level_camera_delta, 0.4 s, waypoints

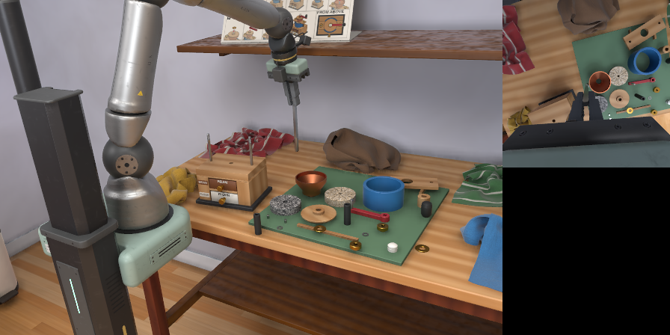R 91 360 1311, 15 98 16, 73 0 -68, 8. Base. Camera 649, -3 39 92, 100 8 0

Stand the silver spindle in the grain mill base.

R349491503500475500492 B500500500
